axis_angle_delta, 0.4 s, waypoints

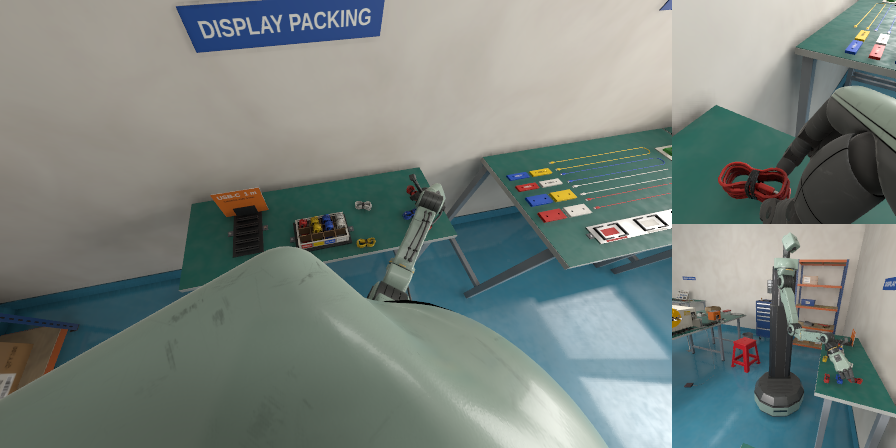R 696 355 845, 10 53 -84, 98 -18 0, 15, tips 19 32 148, 20 79 150, 8 53 80, -14 49 71. Base. Head 56 59. Camera 69 56 1597, 29 43 -85, 83 -56 0

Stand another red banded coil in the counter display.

position: -7.5 0.8 3.6; rotation: -0.16 -0.37 0.91 29.4; gripper: 0.0; thumb: 0.1 1.0 -0.2; index: 0.1 -0.9 -0.2; middle: 0.0 0.0 -0.3; ring: 0.0 0.1 -0.4
base: 0.0 0.0 0.0
head: -0.1 0.0
